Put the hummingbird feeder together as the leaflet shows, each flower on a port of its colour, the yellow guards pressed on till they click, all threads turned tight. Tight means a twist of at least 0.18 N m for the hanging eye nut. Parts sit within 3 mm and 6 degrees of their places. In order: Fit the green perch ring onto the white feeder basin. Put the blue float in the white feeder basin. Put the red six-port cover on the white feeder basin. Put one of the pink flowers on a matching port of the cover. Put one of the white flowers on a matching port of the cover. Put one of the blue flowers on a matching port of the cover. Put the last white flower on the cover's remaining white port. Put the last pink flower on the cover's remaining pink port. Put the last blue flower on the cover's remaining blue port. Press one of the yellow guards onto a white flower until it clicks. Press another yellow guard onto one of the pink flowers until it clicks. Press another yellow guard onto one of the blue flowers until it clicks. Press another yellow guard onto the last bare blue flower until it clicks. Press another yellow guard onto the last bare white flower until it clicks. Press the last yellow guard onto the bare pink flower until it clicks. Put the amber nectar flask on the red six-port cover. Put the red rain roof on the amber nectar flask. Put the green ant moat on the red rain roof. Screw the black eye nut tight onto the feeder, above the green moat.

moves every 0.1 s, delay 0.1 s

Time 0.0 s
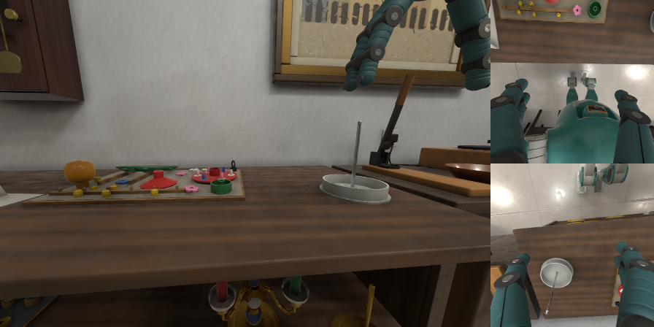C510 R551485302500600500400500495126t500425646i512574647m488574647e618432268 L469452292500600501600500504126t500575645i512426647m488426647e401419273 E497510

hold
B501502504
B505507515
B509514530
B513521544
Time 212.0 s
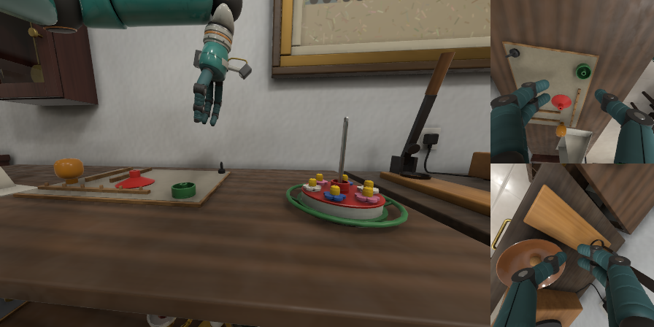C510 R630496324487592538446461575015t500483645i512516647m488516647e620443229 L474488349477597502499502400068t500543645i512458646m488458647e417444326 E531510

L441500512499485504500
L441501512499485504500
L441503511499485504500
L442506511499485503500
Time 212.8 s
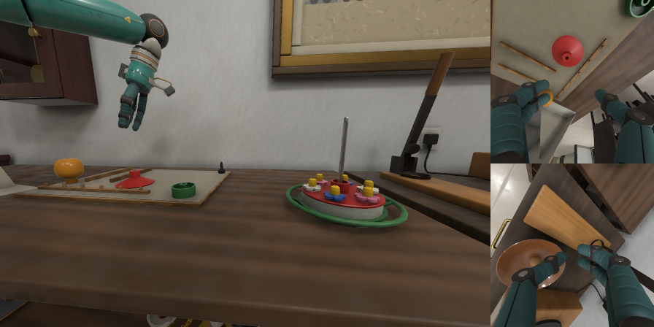C510 R630496324487592538446461575015t500483645i512516647m488516647e620443229 L423492358472595486544500410068t500543645i512458646m488458647e392446309 E531510

L444518508499485502500
L444519507500486502500
L447520506500487501500
L454518506500488501500
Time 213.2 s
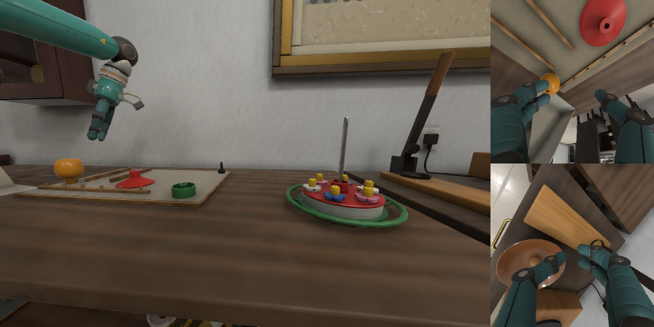C510 R630496324487592538446461575015t500483645i512516647m488516647e620443229 L398499362474594479563500422068t500543645i512458646m488458647e388447304 E531510

L463515505500490501500
L474511503500493501500
L483507502500496501500
L490505501500498501500
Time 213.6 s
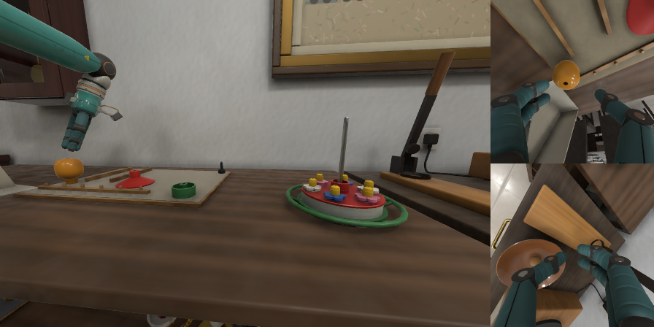C510 R630496324487592538446461575015t500483645i512516647m488516647e620443229 L382506364477594474574500433068t500543645i512458646m488458647e388447304 E531510

L495503501
hold
hold
hold
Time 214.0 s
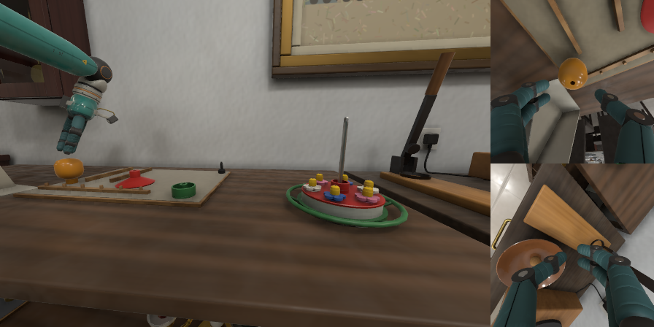C510 R630496324487592538446461575015t500483645i512516647m488516647e620443229 L379507364476593473575500434068t500543645i512458646m488458647e389448305 E531510

L499509499
L499518498
L499523498
L500522499500499499500
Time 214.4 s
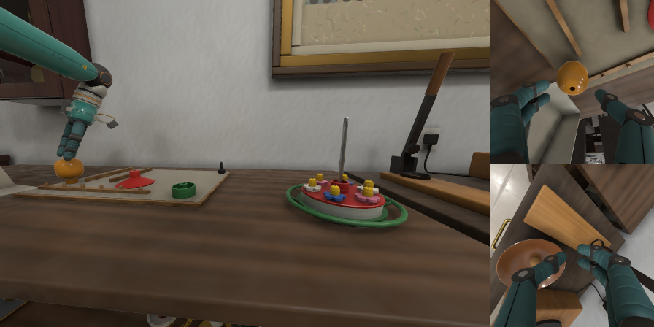C509 R630496324487592538446461575015t500483645i512516647m488516647e620443229 L378512364476593473575500434068t500543645i512458646m488458647e388448305 E531510

L500517500
L500511500
L500506500
L500504500
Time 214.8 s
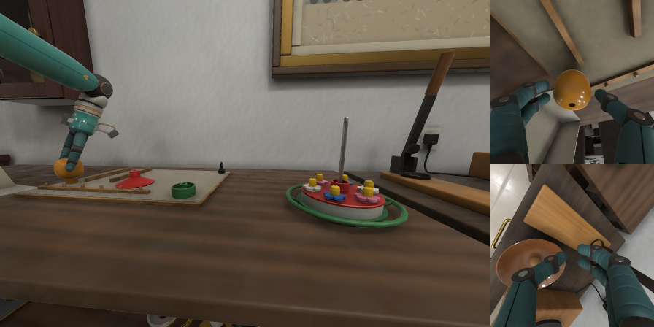C510 R630496324487592538446461575015t500483645i512516647m488516647e620443229 L378519363477594473576500435068t500543645i512458646m488458647e389449306 E531510

hold
hold
hold
Lt500491500i500509500m500508500
Lt500488500i500512500m500512500
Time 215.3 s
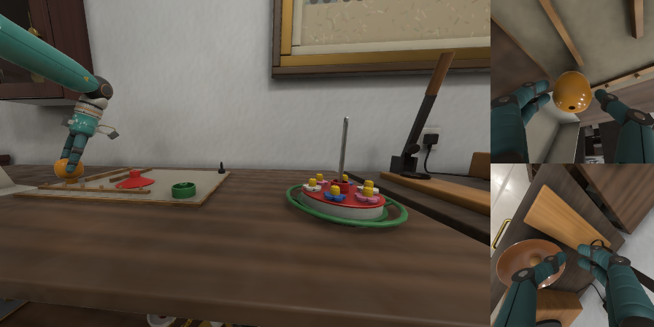C510 R630496324487592538446461575015t500483645i512516647m488516647e620443229 L378520363477594473576500435068t500543645i512458646m488458647e389449306 E531510

Lt500488500i500512500m500512500
Lt500498500i500502500m500502500
Lt500494499i500504499m500503499
Lt500489497i500508498m500507498
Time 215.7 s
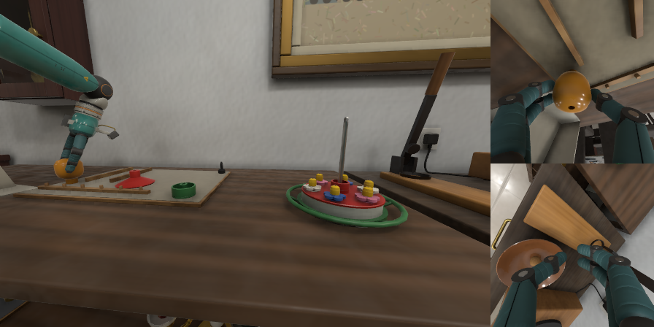C510 R630496324487592538446461575015t500483645i512516647m488516647e620443229 L378520364477594473576500435051t500535646i512466647m488467647e389449306 E531510

Lt500487497i500510498m500509498
Lt500486497i500511498m500510498
hold
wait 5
L500496500
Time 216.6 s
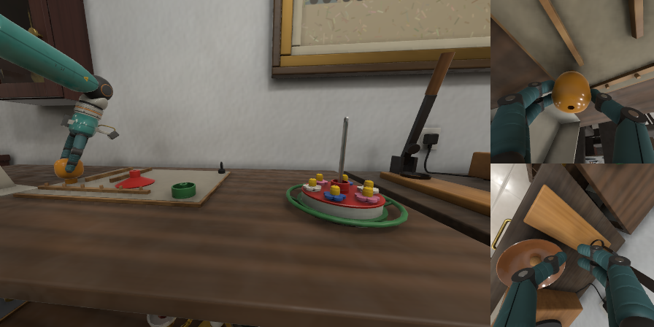C510 R630496324487592538446461575015t500483645i512516647m488516647e620443229 L378520363477594473576500435048t500533645i512467646m488468646e389449306 E531510

L500490500
L506484499500498500500
L516481497500494500500
L528479494500488501500
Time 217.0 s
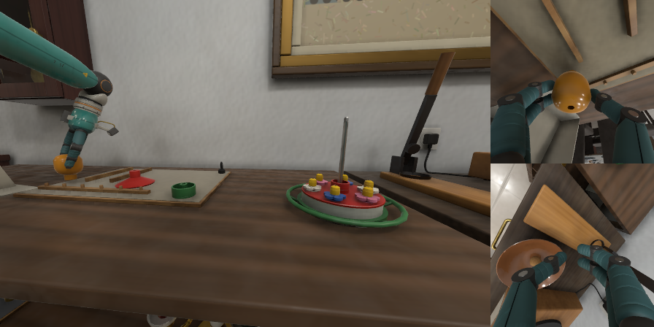C510 R630496324487592538446461575015t500483645i512516647m488516647e620443229 L379516363478594473576500436048t500533645i512467646m488468646e389448305 E531510

L538477492500482501500
L547475491500479500500
L550475490500477500500
L551476489499477500500
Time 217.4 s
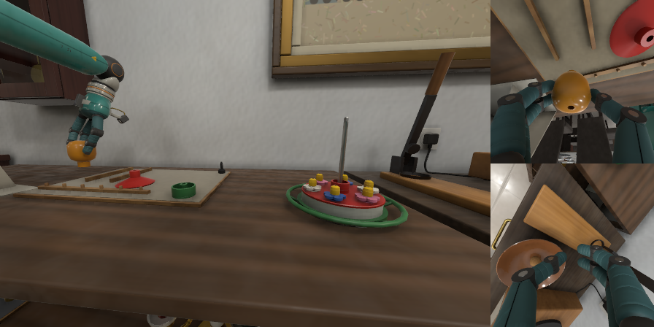C510 R630496324487592538446461575015t500483645i512516647m488516647e620443229 L395506360484594469590501455048t500533645i512467646m488468646e389447305 E531510

L552476489499476500500
L553477490500476500500
L553477489500476499500
L552478489500476499500
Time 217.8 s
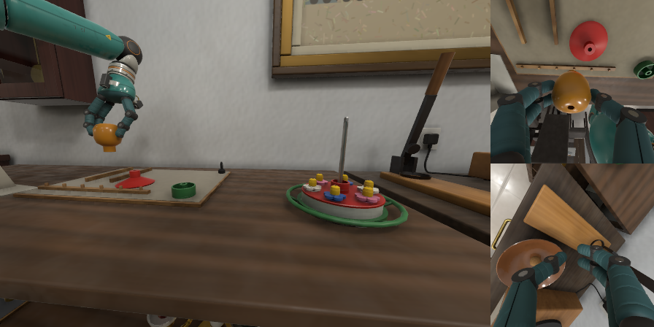C510 R630496324487592538446461575015t500483645i512516647m488516647e620443229 L418495355495594465599501489048t500533645i512467646m488468646e391447307 E531510

L553479489500476500500
L554480489499476500500
L554480488499476500500
L554481488500475500500
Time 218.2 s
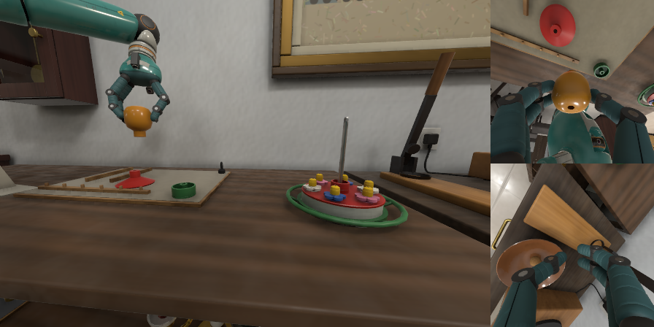C510 R630496324487592538446461575015t500483645i512516647m488516647e620443229 L441486350508594466597500524048t500533645i512467646m488468646e394447310 E531510

L554482488500475499500e512496510
L554483488500475499500e514495511
L554484488500475500500e516495512
L555486489500474500500e519496514
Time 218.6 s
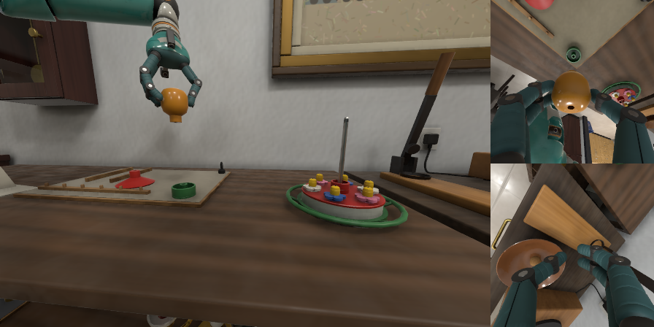C510 R629495322487592538446461575015t500483645i512516647m488516647e618442227 L464477343520594471582500557048t500533645i512467646m488468646e398445314 E531510

L556487488500474499500e522493514
L557490488500475499500
L556492488500475500500
L557494488500474500500
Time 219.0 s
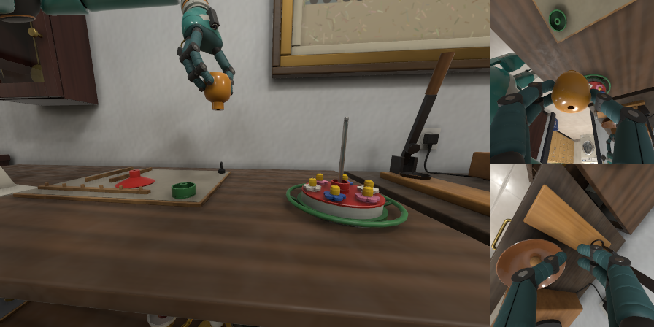C510 R630495324487592538446461575015t500483645i512516647m488516647e620443229 L490472340529594481556500583048t500533645i512467646m488468646e409443322 E531510

L558496488500474499500
L558499488500474499500
L557502488500474500500e543487510
L556504488500475500500
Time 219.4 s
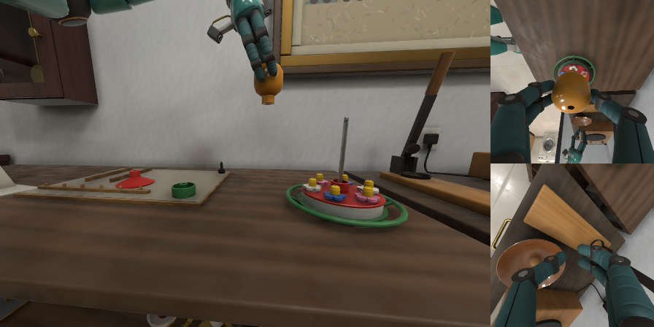C510 R630495324487592538446461575015t500483645i512516647m488516647e620443229 L515470335534594493520500598048t500533645i512467646m488468646e425440328 E531510

L554505488500476499500
L548506490500478499500
L538504493500482499500
L527503495500487499500
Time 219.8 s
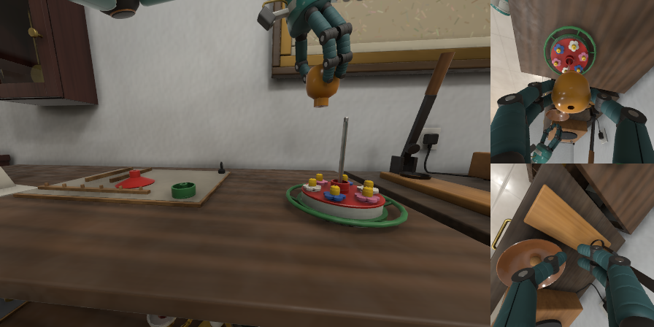C510 R630496324487592538446461575015t500483645i512516647m488516647e620443229 L538472330534594505485500599048t500533645i512467646m488468646e445435331 E531510

L517502496500492500500
L510502498500496500500
L505501499500498499500
L502501500
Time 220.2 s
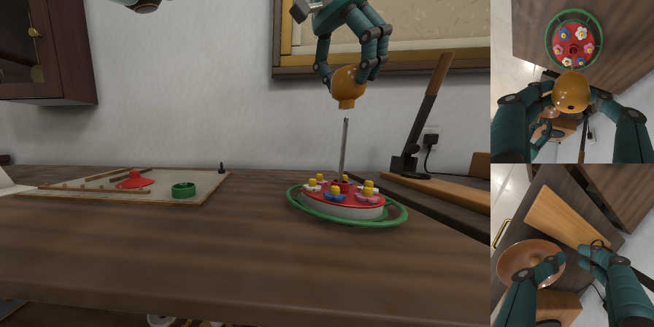C509 R630496324487592538446461575015t500483645i512516647m488516647e620443229 L547474328533594510472500596048t500533645i512467646m488468646e454434330 E531510

L501500500500499500500
hold
hold
hold
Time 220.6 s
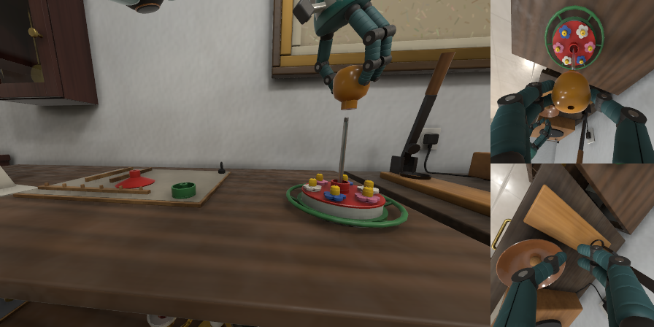C510 R630496324487592538446461575015t500483645i512516647m488516647e620443229 L548474328534594510470500595048t500533645i512467646m488468646e455433330 E531510

L500502501
L500505501501500501500
L500506501
L500505501
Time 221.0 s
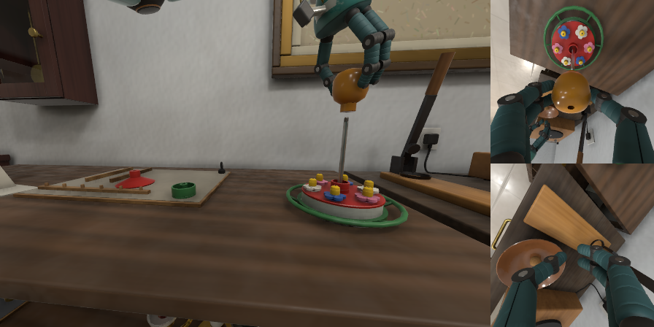C510 R630496324487592538446461575015t500483645i512516647m488516647e620443229 L548475329533594511470499595048t500533645i512467646m488468646e455434330 E531510

L500505501
L500505500
L500505500
L500504500
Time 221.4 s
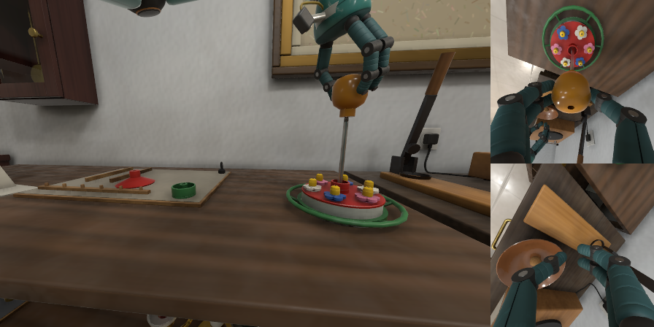C510 R630496324487592538446461575015t500483645i512516647m488516647e620443229 L548477329533594511470499595048t500533645i512467646m488468646e455435331 E531510

L500504500
L499504500
hold
hold
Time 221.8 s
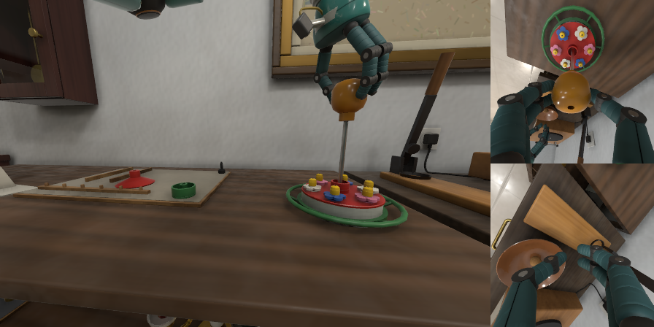C510 R630496324487592538446461575015t500483645i512516647m488516647e620443229 L548479329533594511470499595048t500533645i512467646m488468646e455435331 E531510

hold
L500510500
L500522500
L500532500e500510504
L500537499e500511504
